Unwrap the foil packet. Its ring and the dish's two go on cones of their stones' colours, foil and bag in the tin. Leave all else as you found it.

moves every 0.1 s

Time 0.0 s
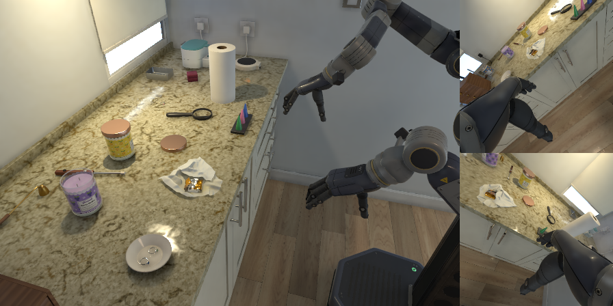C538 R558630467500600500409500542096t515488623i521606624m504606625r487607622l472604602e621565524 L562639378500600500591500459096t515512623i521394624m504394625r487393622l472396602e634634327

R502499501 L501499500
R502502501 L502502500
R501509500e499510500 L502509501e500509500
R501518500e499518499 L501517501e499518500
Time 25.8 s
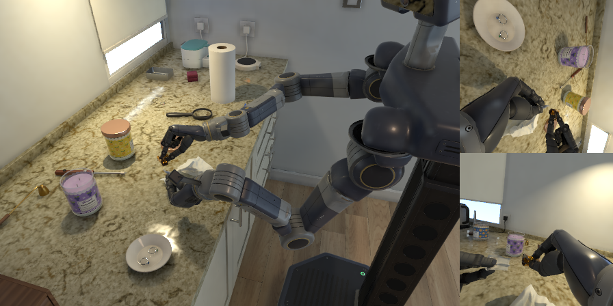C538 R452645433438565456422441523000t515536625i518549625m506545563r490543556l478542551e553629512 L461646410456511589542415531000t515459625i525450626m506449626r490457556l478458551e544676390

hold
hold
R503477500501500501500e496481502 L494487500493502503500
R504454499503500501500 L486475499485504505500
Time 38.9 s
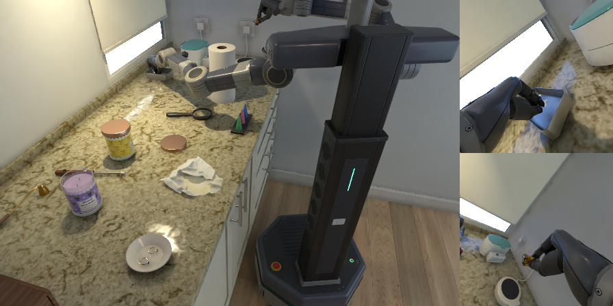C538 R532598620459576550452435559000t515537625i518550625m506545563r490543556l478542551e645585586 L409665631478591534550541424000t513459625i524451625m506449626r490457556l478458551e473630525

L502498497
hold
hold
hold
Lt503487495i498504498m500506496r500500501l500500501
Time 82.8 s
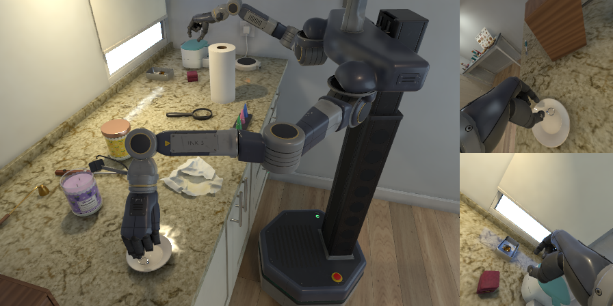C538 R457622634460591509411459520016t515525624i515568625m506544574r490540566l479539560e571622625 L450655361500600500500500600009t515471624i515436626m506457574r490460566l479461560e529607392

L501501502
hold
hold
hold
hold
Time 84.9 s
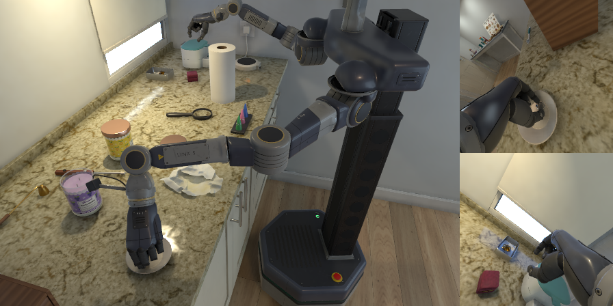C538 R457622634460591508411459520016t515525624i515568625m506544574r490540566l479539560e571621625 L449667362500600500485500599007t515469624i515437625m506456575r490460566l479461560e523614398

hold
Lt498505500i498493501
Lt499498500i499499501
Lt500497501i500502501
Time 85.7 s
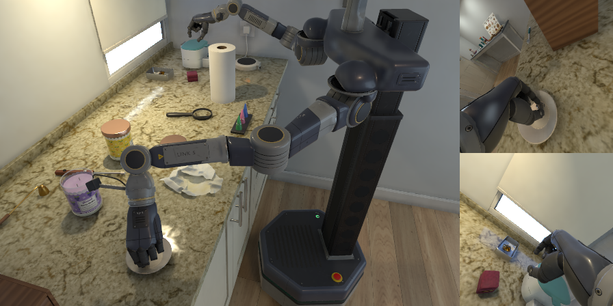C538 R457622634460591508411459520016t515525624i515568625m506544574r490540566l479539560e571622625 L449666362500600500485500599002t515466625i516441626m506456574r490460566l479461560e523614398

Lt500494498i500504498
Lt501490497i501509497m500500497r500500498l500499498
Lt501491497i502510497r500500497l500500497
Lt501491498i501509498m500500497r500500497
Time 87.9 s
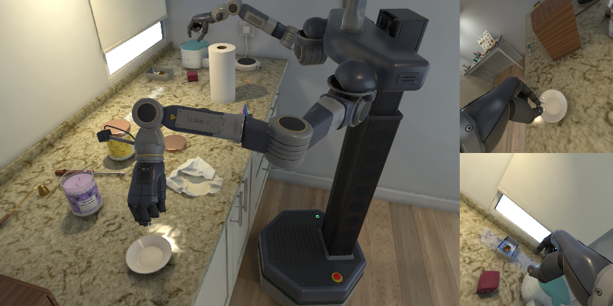C538 R457622634460591509411459520016t515525624i515568625m506544574r490540566l479539560e571621625 L454642374499600500506500600000t515461624i516445625m506455563r490457556l478458551e533601389

L521499547501517499500t502488495i502512495e516500487
L521500549501517499500t502486495i503513495e511503491
L520500550501517500500i502513495e508501494
L520501549501517500500
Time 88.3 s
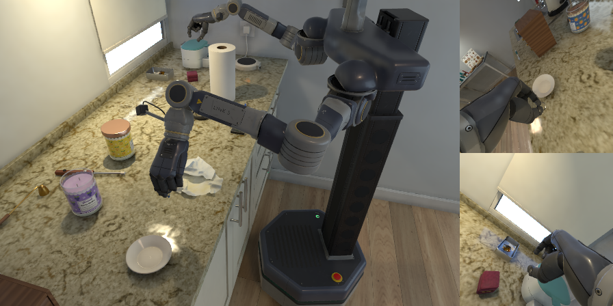C538 R457622634460591509411459520016t515525624i515568625m506544574r490540566l479539560e571621625 L462642395500600500531500595000t515461624i517445625m506455563r490457556l478458551e540601384

L521501549501516500500
L520500549501517500500e500493501
L520500549501517499500e498484504
L520500549501517499500e494490506
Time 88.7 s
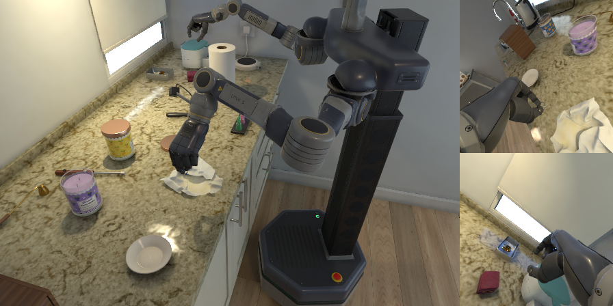C538 R457622634460591509411459520016t515525624i515568625m506544574r490540566l479539560e571621625 L470642414499600500552501585000t516460624i516445625m506455563r490457556l478458551e540598384

L520500549501517500500e491498507
L520500549501517500500e488499509
L520500548500517499500t501488495i502511495e485499511
L520499548500517500500t499501501i499499501m500501511r500502510l501503509e484493515
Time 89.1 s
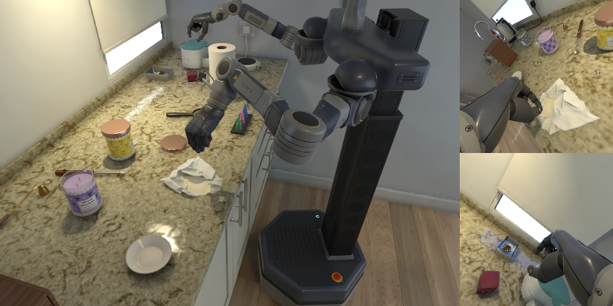C538 R457622634460591509411459520016t515525624i515568625m506544574r490540566l479539560e571621625 L479642439500600500575500566000t516458623i517448624m506455563r490457556l478458551e535597388

L520500548501517500500t499499501i500500501e484491517
L521500548501516500500i500501501m500501509e482491520
L520499548501516500500t500499500i500503500e481489524
L520499548500517500500t501493498i501507498m499500500r500500499l500499499e480491526
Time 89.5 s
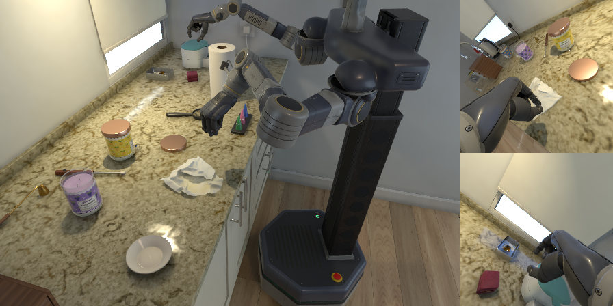C538 R457622634460591509411459520016t515525624i515568625m506544574r490540566l479539560e571621625 L488642462499600500589500545000t515459625i516446626m506457574r490459566l479461560e527592397

L521500547500517499500t501486495i502514495m500500497r500500497l501500497e479497528
L520500547501517499500t502483493i503516493l501500497e480498530
L520499547501517500500t502484494m500500497r500500497l501500497
L521499547500517500500m500500497r500500497l501500497
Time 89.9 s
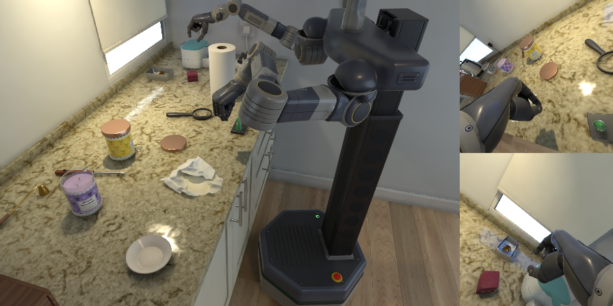C538 R457622634460591509411459520016t515525624i515568625m506544574r490540566l479539560e571621625 L496642483500600500598500520000t515457624i517448625m506457571r490459562l479461557e518590411

L521499548500517500500m500500497
L520500548501517500500m500500497r500500497l500500498e486500538
L520500547501516500500m500500497l500500498e489498538
L520499547501516500500m500500497r500499497l500499498e491499539
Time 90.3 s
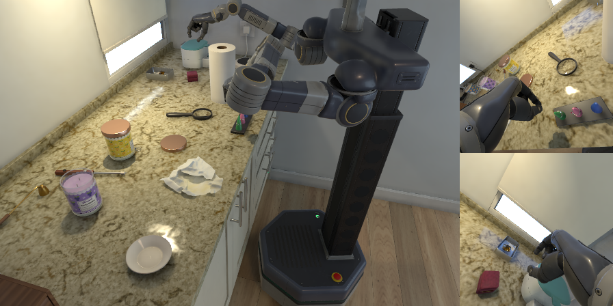C538 R457622634460591509411459520016t515525624i515568625m506544574r490540566l479539560e571621625 L505642505500600500600500495000t515457624i517448625m506456567r490460559l479461554e511590428

L520499547501517500500m500500497e493502538
L520499547501517500500m500500497r500499498l500499499e494509539
L519499544501516500500m500499498r500499499l500499499
L512499526500509500500r500499499
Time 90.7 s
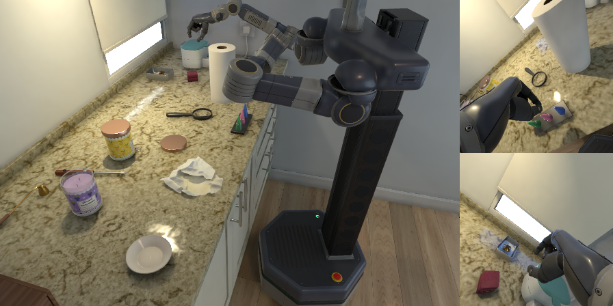C538 R457623634460591509411459520016t515525624i515568625m506544574r490540566l479539560e571621625 L513641527500600500595500469000t515457624i517448625m506456563r490459557l479460552e509592446

L505500507500503500500m500499499r499499499l500499499
Lr499499499l500499499
hold
hold
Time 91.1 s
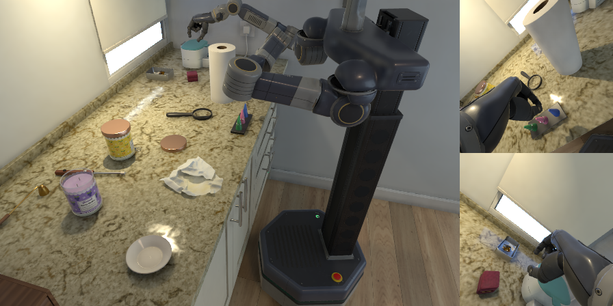C538 R457622634460591509411459520016t515525624i515568625m506544574r490540566l479539560e571621625 L514641529500600500594500467000t515457624i517448625m506455563r490457556l478458551e508592447

hold
L501499499
L501499498
hold
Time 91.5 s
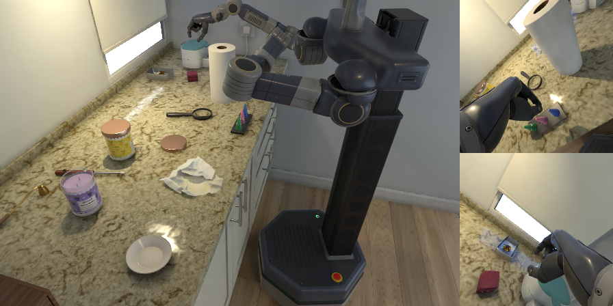C538 R457622634460591509411459520016t515525624i515568625m506544574r490540566l479539560e571621625 L514641529500600500594500467000t515457624i517448625m506455563r490457556l478458551e508592447

hold
hold
hold
Lt504487496i501507497m500500501
Lt522478491i499481503m500503517r500502503l500500501
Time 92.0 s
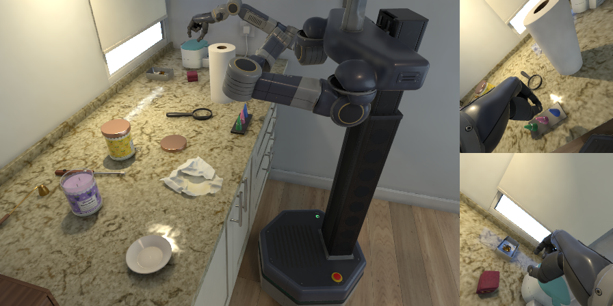C538 R457622634460591509411459520016t515525624i515568625m506544574r490540566l479539560e571621625 L514641529500600500594500467000t516456624i516446626m506455564r490458556l478458551e508592447

Lt538468481i499446497m498484551r500502531l502504514
Lt541461469i504424480m497432558r496470561l497491542
Lt523463463i510433470m496390518r492413549l487450550
Lt504469467i509462474m500410488r493396508l479420522
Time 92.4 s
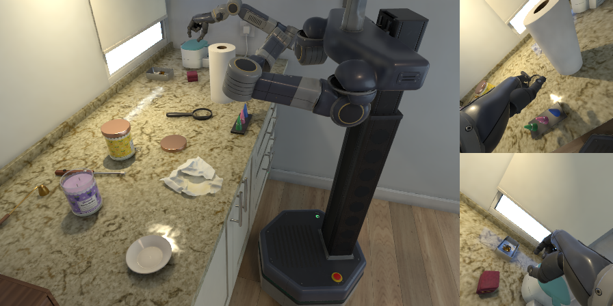C538 R457622634460591509411459520016t515525624i515568625m506544574r490540566l479539560e571621625 L514641529500600500594500467027t563410588i522365605m502370620r484402622l470432604e508592447

Lt497481479i507486487l484430492
Lt496492492i503497498m502493493l494466483
Lt497502504i503507508m501525516r501505503l499492493
Lt494512514i503516514m501581516r503554522l503521513
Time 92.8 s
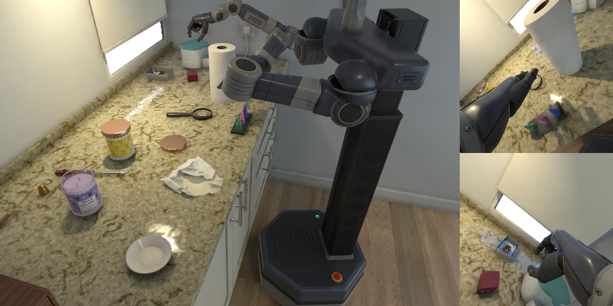C538 R457622634460591509411459520016t515525624i515568625m506544574r490540566l479539560e571621625 L514641529500600500594500467025t558398576i527359601m504356610r483358602l459380589e508592447

Lt486519517i502526519m501605477r506597497l512565509
Lt478519514i502518512m501577441r506590455l517579475
Lt481511507i501511506r503548441l512555452
Lt490505502i500509504r501510463l507517460
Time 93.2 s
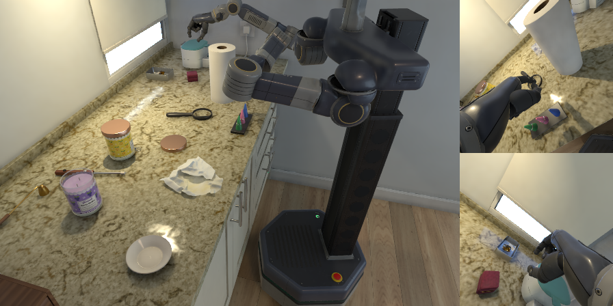C538 R457622634460591509411459520016t515525624i515568625m506544574r490540566l479539560e571621625 L514641529500600500594500467000t534419595i530385619m506460567r490463567l477464564e508592447

Lt498503499m500500494l503500486
Lt500503500i499504502m500500498r500499495l502499495
L492499492501499501500l501499497
L474499479501498502500t500502500r500500498l500500498
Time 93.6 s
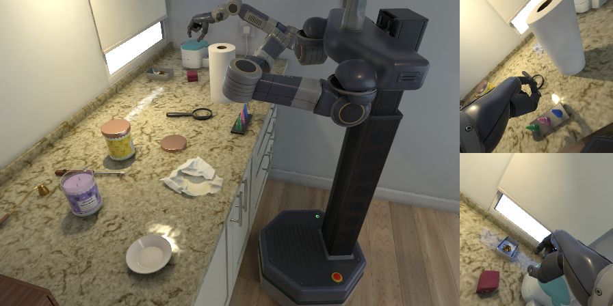C538 R457622634460591508411459520016t515525624i515568625m506544574r490540566l479539560e571621625 L511641527499600501595501468000t533422594i529390621m506460564r490463559l478463555e508592445

L462500470501497502500t500501500r500500499l500500499e502503461
L459500467501497503500
L459499468501497503500
L459499469501496503500
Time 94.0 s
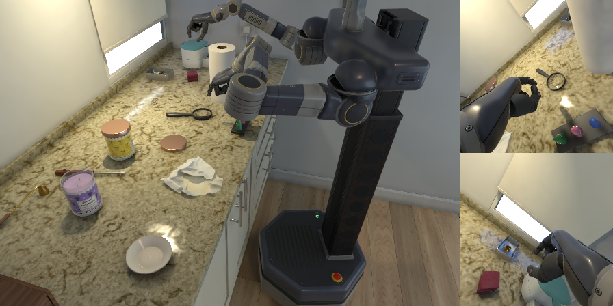C538 R457622634460591509411459520016t515525624i515568625m506544574r490540566l479539560e571621625 L492641512496600502596505472000t533422594i529390621m506460564r490463559l478463554e510595427

L459499469500496503500e508506469
L459499469500497503500e510502471
L459500469501497503500
L460499468501496503500
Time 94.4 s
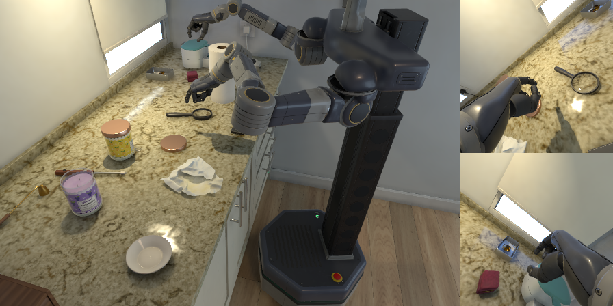C538 R457622634460591509411459520016t515525624i515568625m506544574r490540566l479539560e571621625 L473641499492600502597508477000t533422594i529390621m506460564r490463559l478463554e514597414

L460499468501496503500e508508481
L459499469501497503500e508505483
L460502470501497503500e506506488
L461507470501496503500
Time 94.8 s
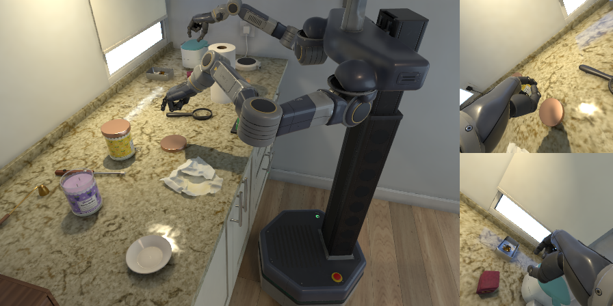C538 R457622634460591509411459520016t515525624i515568625m506544574r490540566l479539560e571621625 L456642487488599502598512482000t533422594i529390621m506460564r490463559l478463554e518600407

L464516472501497503500
L469528475500498502500
L474538480500498502500e500521498
L479543484e500523500
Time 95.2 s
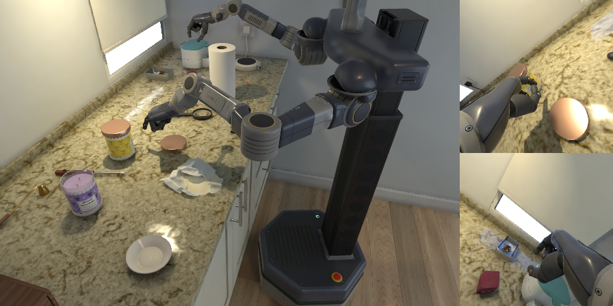C538 R457622634460591509411459520016t515525624i515568625m506544574r490540566l479539560e571621625 L440656475486599502598515486000t533422594i529390621m506460564r490463559l478463554e519608404

L486534489500499501500e500521501
L495516494e499510502
Le500500500
hold
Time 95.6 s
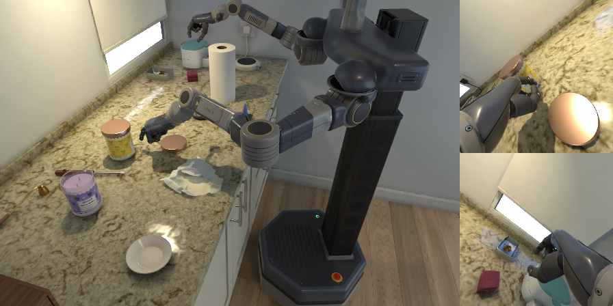C538 R457622634460591509411459520016t515525624i515568625m506544574r490540566l479539560e571621625 L438663473485599502598515487000t533422594i529390621m506460564r490463559l478463554e519614404

hold
hold
L495508498
L489516497
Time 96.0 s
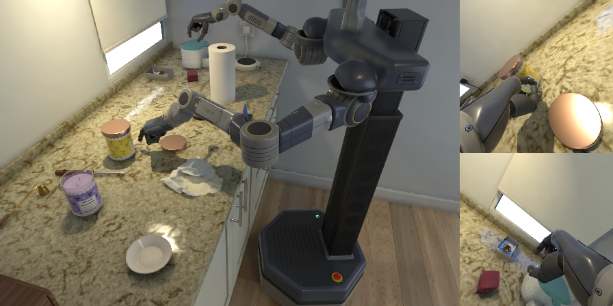C538 R457622634460591509411459520016t515525624i515568625m506544574r490540566l479539560e571621625 L436665472485599502598515487000t533422594i529390621m506460564r490463559l478463554e519614405

L489518497
L492516497
L496513497
L499510498
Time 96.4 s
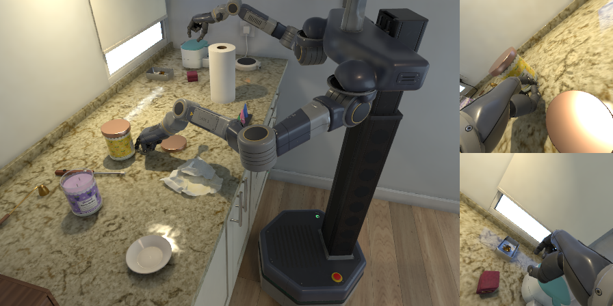C538 R457622634460591509411459520016t515525624i515568625m506544574r490540566l479539560e571621625 L432672471485599502598515487000t533422594i529390621m506460564r490463559l478463554e518619407

L501506499
hold
Li500503501
Li500504501
